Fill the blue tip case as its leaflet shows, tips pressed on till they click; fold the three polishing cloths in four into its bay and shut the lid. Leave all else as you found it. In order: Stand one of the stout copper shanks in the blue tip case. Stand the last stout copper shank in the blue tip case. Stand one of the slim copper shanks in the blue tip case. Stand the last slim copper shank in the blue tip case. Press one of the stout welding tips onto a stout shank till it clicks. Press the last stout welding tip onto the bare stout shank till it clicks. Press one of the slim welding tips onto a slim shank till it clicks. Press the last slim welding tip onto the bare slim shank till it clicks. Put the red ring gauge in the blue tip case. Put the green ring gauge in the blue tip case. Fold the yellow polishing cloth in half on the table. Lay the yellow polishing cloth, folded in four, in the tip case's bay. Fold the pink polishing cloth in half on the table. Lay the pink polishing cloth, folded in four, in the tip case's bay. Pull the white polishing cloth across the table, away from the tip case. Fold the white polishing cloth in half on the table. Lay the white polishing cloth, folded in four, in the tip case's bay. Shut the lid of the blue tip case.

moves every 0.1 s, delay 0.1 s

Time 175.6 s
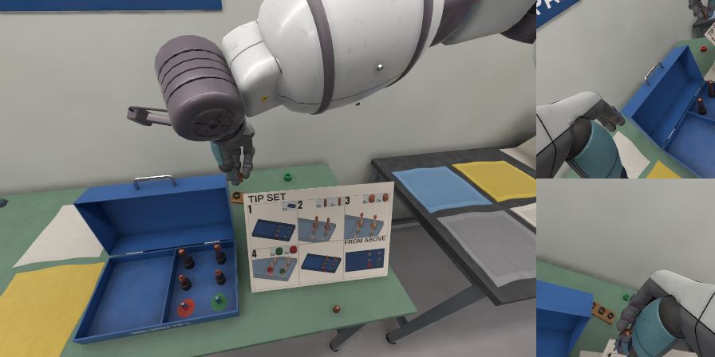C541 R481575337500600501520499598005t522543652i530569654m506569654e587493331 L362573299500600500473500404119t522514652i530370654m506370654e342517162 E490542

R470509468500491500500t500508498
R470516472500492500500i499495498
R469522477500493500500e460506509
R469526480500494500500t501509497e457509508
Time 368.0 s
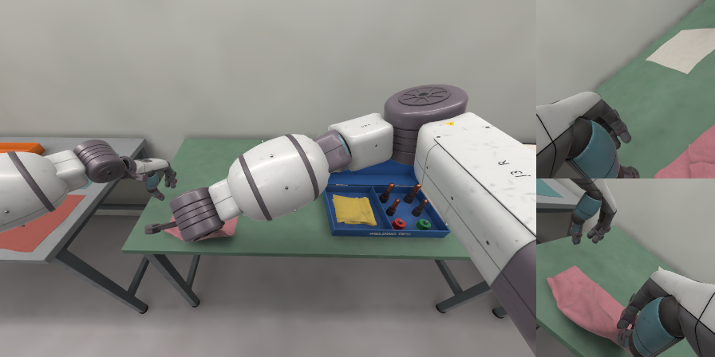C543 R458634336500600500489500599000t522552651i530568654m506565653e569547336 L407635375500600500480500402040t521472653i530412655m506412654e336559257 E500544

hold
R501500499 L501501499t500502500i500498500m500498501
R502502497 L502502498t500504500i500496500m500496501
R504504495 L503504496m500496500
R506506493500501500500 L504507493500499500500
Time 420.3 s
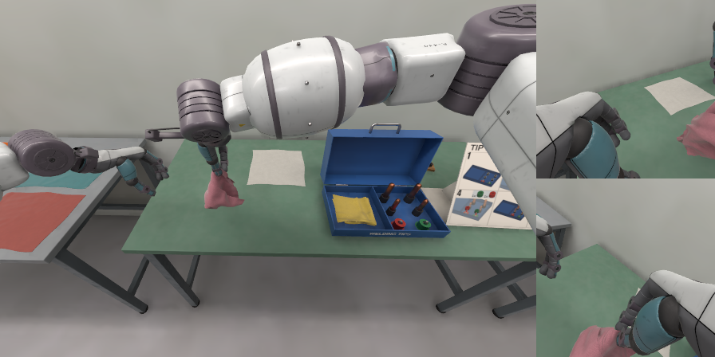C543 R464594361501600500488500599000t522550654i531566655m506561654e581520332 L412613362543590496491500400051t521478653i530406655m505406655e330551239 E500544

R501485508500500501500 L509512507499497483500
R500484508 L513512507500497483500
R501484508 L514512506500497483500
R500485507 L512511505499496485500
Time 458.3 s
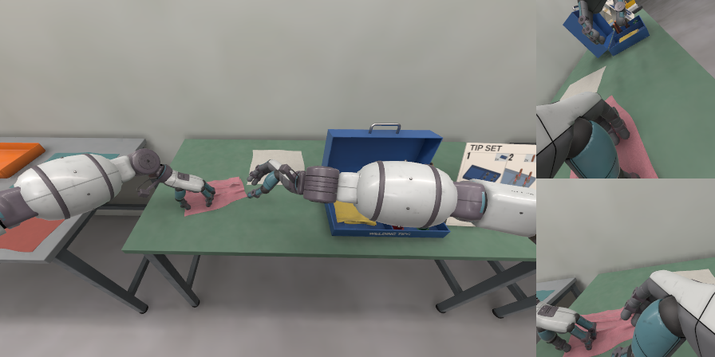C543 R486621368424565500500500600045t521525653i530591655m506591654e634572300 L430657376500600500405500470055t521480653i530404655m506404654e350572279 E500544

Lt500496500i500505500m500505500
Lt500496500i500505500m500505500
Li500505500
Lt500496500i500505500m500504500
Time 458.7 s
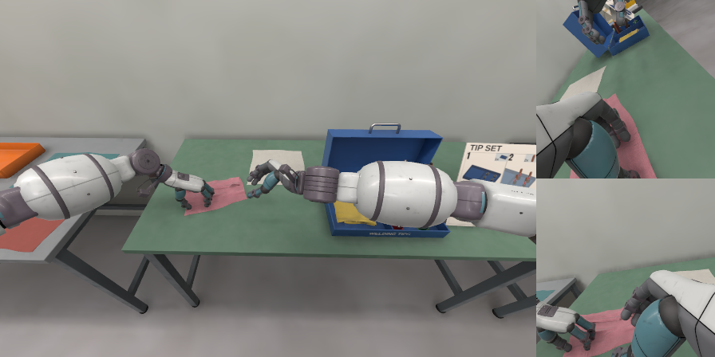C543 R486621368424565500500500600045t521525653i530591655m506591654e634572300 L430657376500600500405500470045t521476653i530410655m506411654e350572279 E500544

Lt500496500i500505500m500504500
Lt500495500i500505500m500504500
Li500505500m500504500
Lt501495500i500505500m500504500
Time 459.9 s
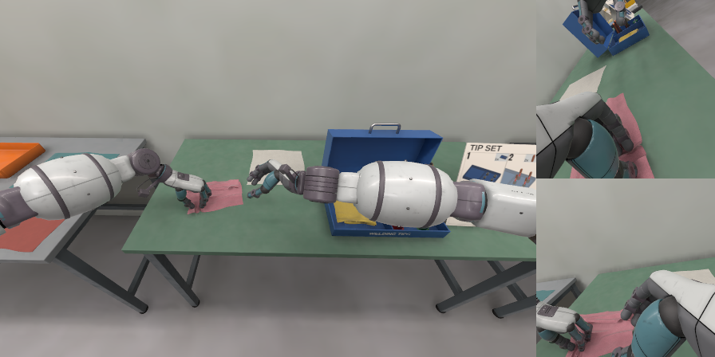C543 R486621368424565500500500600045t521525653i530591655m506591654e634572300 L430657376500600500405500470016t521463653i530428655m506426654e350572279 E500544

Lt501494500i500505500m500505500
Lt500494500i500505500m500505500
L501504500t500494500i500506500m500505500
Lt500493499i500506499m500505500
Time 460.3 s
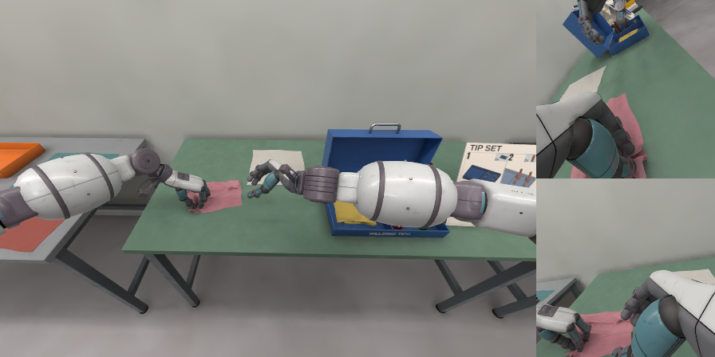C543 R486621368424565500500500600045t521525653i530591655m506591654e634572300 L430656376500600500405500470002t521457654i530435655m506433655e350572279 E500544

Lt500493499m500505500
L500504499t500493499m500505500
Lt501492498i500506498m500502499
Lt502481494i499514495m500505497
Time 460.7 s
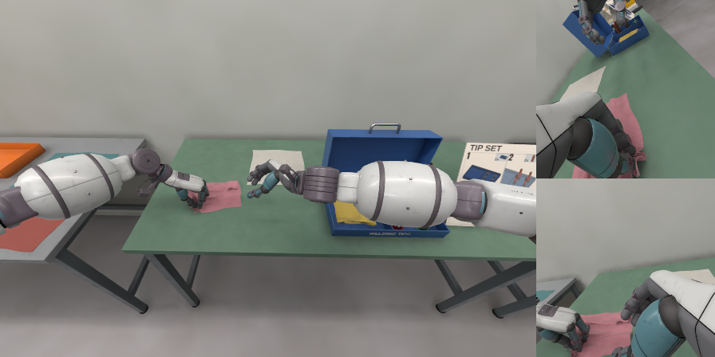C543 R486621368424565500500500600045t521525653i530591655m506591654e635572300 L430656376500600500405500470000t521454654i530437655m506438655e350572279 E500544

Lt504471488i499521491m501508495
Lt505469487i498522490m501509495
hold
hold
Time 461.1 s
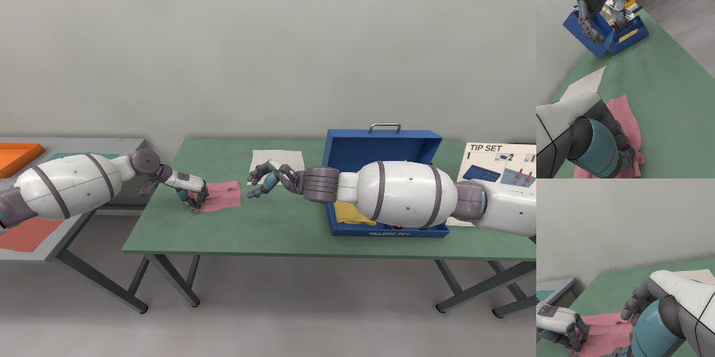C543 R486621368424565500500500600045t521525653i530591655m506591654e634572300 L430657376500600500405500470000t520450653i528440654m506439654e350572279 E500544

hold
L500504500
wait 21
L500503500
L500500500
L500497500
L500493500
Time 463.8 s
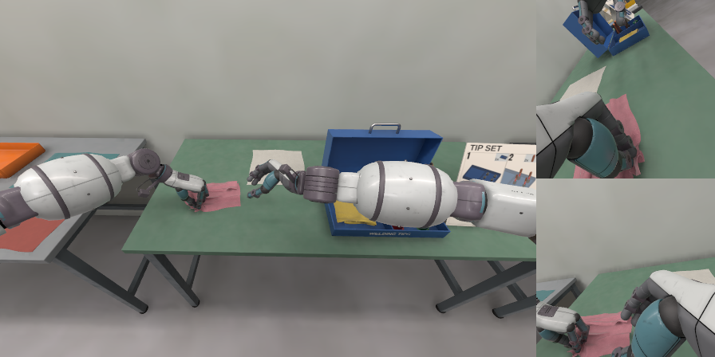C543 R486621368424565500500500600045t521525653i530591655m506591654e635572300 L430656376500600500404500470000t520450653i531441654m506439654e350572279 E500544

L500490499
L500489499
L500489500
L500488500
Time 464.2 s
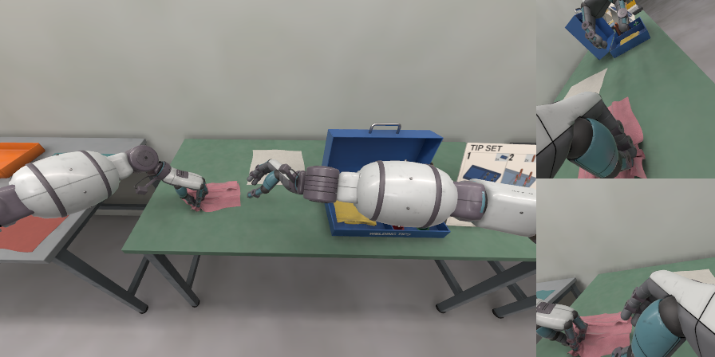C543 R486620368424565500500500600045t521525653i530591655m506591654e635572300 L430653376500600500405500470000t520450653i531441654m506439654e350571278 E500544

L500489500
L500490500
L500493500
L500496501
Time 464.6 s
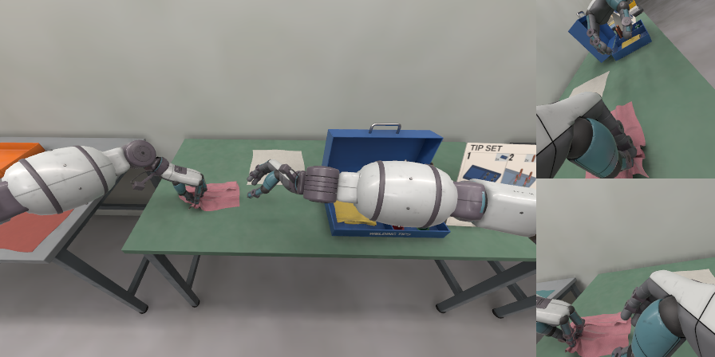C543 R486621368424565500500500600045t521525653i530591655m506591654e635572299 L430648376500600500404500470000t520450653i531441654m506439654e349569278 E500544

hold
L500500500
hold
hold
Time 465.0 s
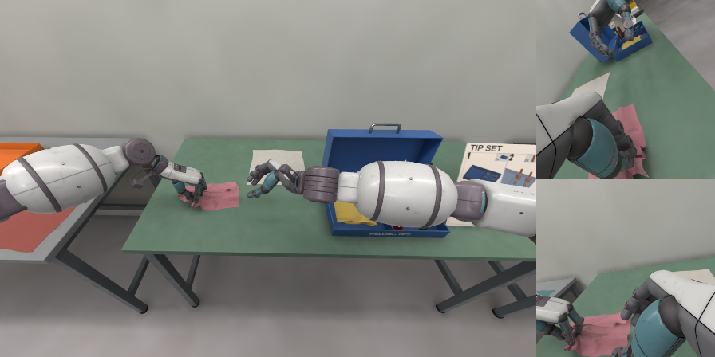C543 R486621368424565500500500600045t521525653i530591655m506591654e635572299 L430647376500600500404500470000t520450653i531441654m506439654e349569278 E500544

L500498500
L501495500
L501490501500499500500
L502487501
L502483501500498500500
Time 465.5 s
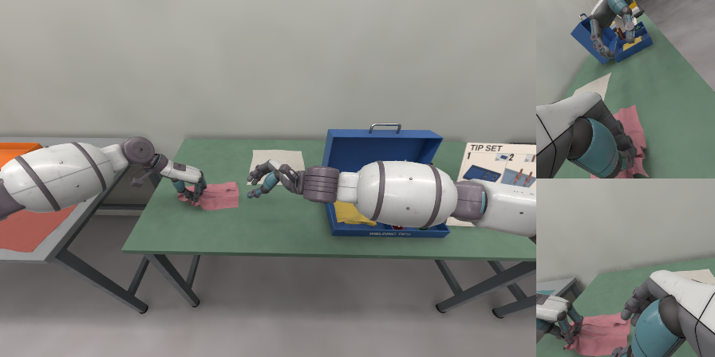C543 R486621368424565500500500600045t521525653i530591655m506591654e635572299 L430645376500600500405500470000t520450653i531441654m506439654e348568278 E500544

L503481501500498500500e497490500
L502480501500498500500e497489500
L502480501500498500500e498491500
L502480502500498499500e498493500
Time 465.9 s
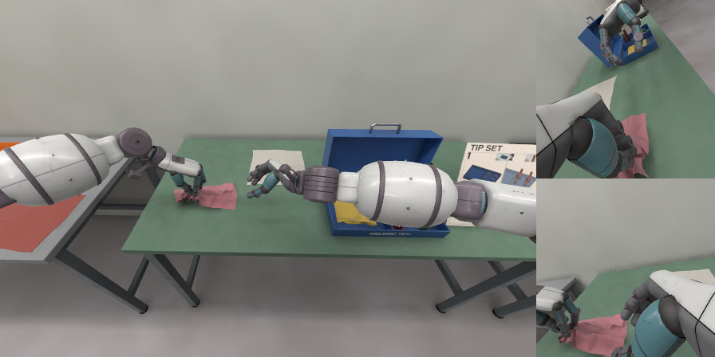C543 R486620368424565500500500600045t521525653i530591655m506591654e635572299 L431636376500600500406500467000t520450653i531441654m506439654e347564277 E500544

L502480502500498499500
R500501500 L502481501499498500500
L503479501500497500500
L504481500500496500500
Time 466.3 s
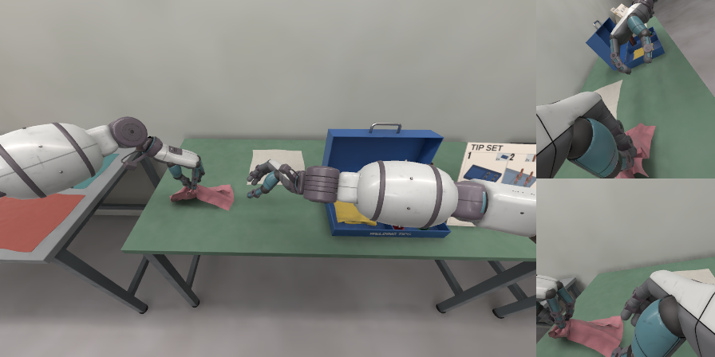C543 R486620367424565500500500600045t521525653i530591655m506591654e635572299 L432628377501600500407501464000t520450653i531441654m506439654e347561277 E500544

L503480500500495500500
L503480500500493500500
L503480499500491500500
L504480498500490500500
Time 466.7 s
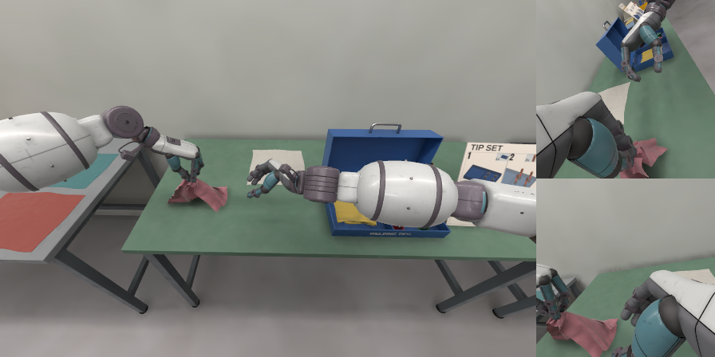C543 R486620367424565500500500600045t521525653i530591655m506591654e635572299 L434620377500600500410500457000t520450653i531441654m506439654e346559277 E500544

L504480498500490500500e496488496
L504481498500489500500
L504480498500489500500
L504480498500489499500
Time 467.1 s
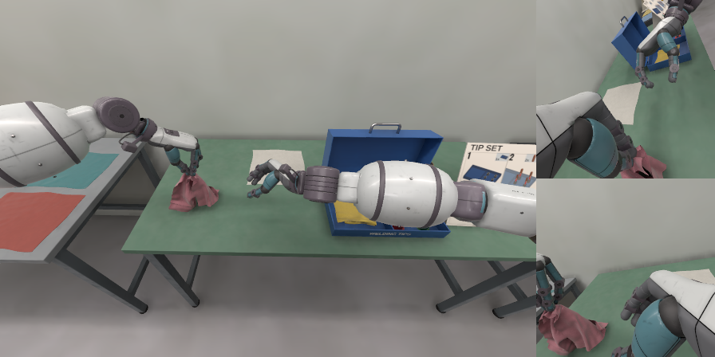C543 R486620368424565500500500600045t521525653i530591655m506591654e635572299 L435612377500600500417500444000t520450653i531441654m506439654e344554275 E500544

L503480498500489499500
L503480498500489500500
L504481498500489500500
L504481497500489500500
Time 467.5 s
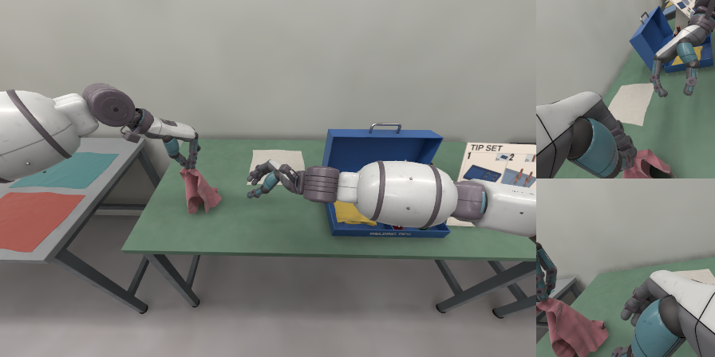C543 R486621368424565500500500600045t521525653i530591655m506591654e635572299 L437603376501600500428500431000t520450653i531441654m506439654e343552273 E500544

L503482497500489500500
L503483497500489500500e499492499
L502485497500489500500e499491499
L502485497500489500500
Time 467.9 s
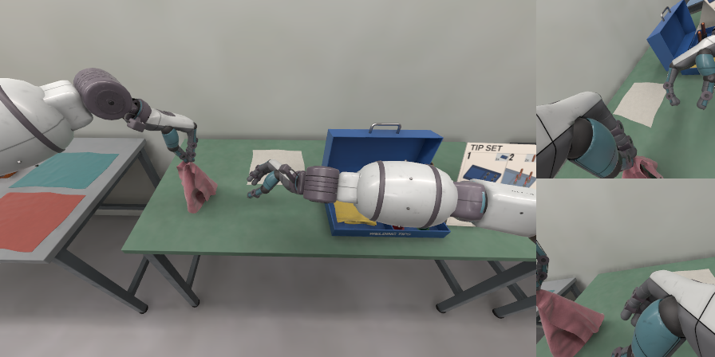C543 R486621368424565500500500600045t521525653i530591655m506591654e635572299 L438596374501600500440500420000t520450653i531441654m506439654e342549273 E500544

L502486497500489501500
L502485497500489501500
L502485497500489500500
L502486496500489500500
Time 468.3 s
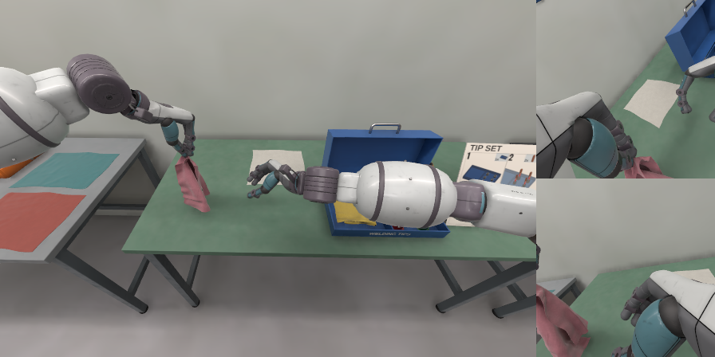C543 R486621368424565500500500600045t521525653i530591655m506591654e635572299 L439590373500600500454500411000t520450653i531441654m506439654e342546273 E500544

L501485497500489500500
L502485497500489500500
L502486497500489500500
L502486497500489500500
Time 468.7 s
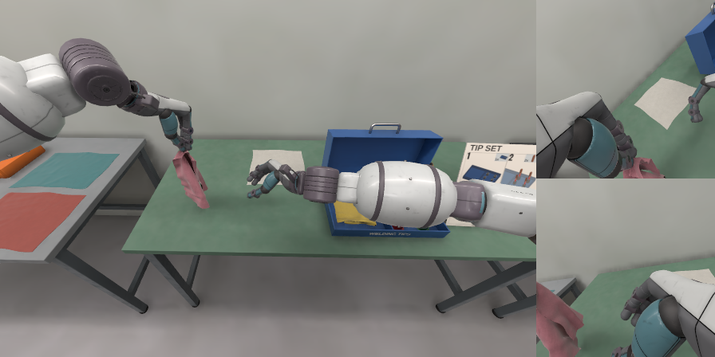C543 R486621368424565500500500600045t521525653i530591655m506591654e635572300 L439583372501600500469500405000t520450653i531441654m506439654e343544274 E500544

L502486497500489500500
L501487497500490501500e503491506
L501489497500492501500
L501492498500494500500
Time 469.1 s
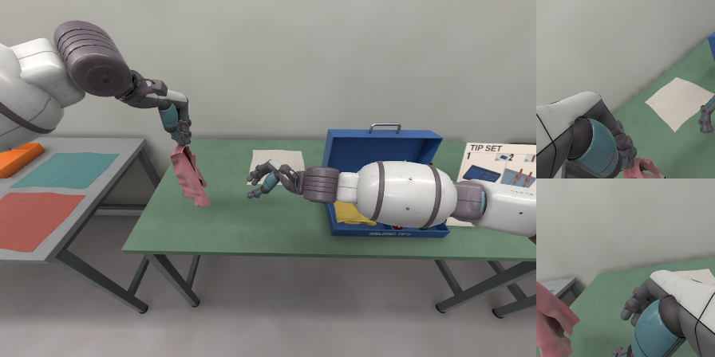C543 R486621368424565500500500600045t521525653i530591655m506591654e635572299 L440578371501600500485500401000t520450653i531441654m506439654e344542276 E500544

L501495499500496500500
hold
hold
L500500500499500500500
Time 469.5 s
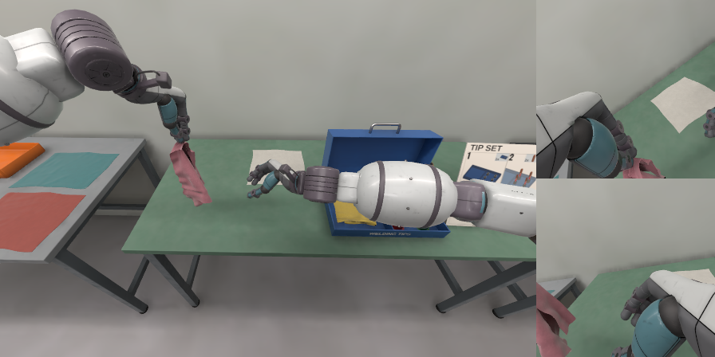C543 R486621368424565500500500600045t521525653i530591655m506591654e635572299 L440575370500600500491500400000t520450653i531441654m506439654e344540278 E500544

hold
hold
Lt506473488
hold
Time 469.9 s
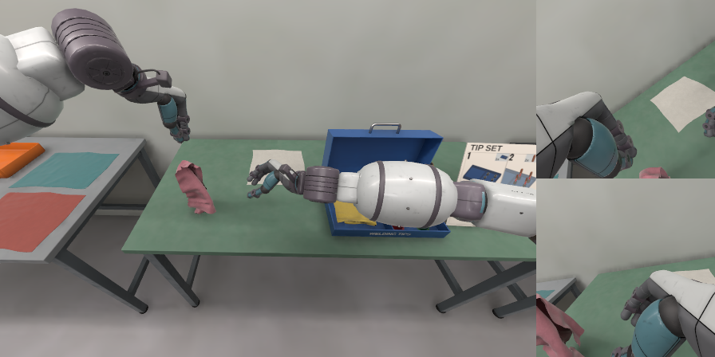C543 R486621368424565500500500600045t521525653i530591655m506591654e635572299 L440575370501600500491500400000t519448652i531440654m506441653e345540278 E500544

Lt505473488
Lt502495499i498500499m500497501
hold
Lt503491497i498504497m500499499
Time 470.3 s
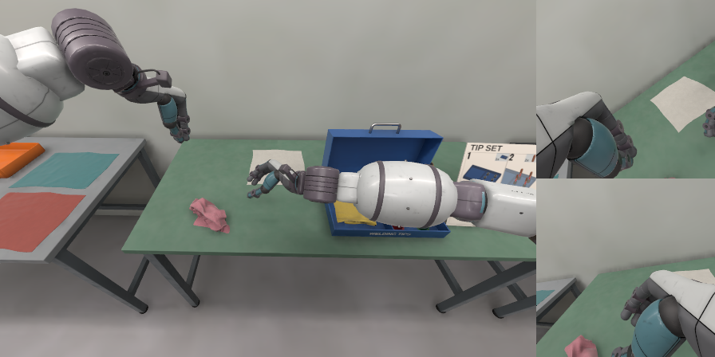C543 R486621368424565500500500600045t521525653i530591655m506591654e635572299 L440575370501600500491500400000t520448653i531439654m506440653e345540278 E500544

Lt503488496i499508497m500502499
Lt503490496i500507497m500501499
Lt502495498i500505498m499500500
Lt501502500i501500500m499498501
Lt501501500
R501500500 L501503499500501500500t501505500i500496500m500494501
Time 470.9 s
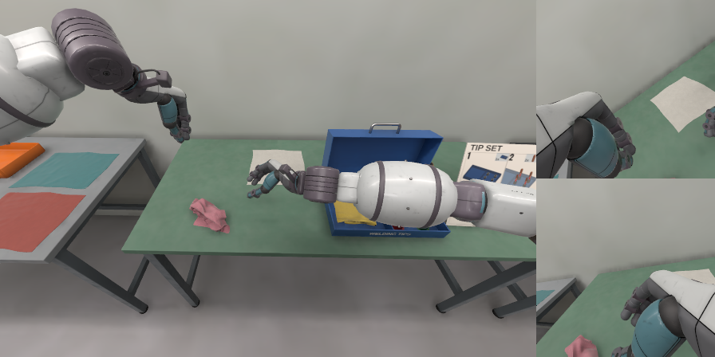C543 R486621368424565500500500600045t521525653i530591655m506591654e635572299 L440575370501600500491500400000t520449652i531435655m505437654e345540278 E500544

L501507499500502500500t501515501i500485502m500491500
R503499500 L502515497500505500500t501522500i501480501m500477501
R504499500 L503523495500507500500t500521500i500479500m501483500
R505499500 L505531493500509500500t500513500m501484500
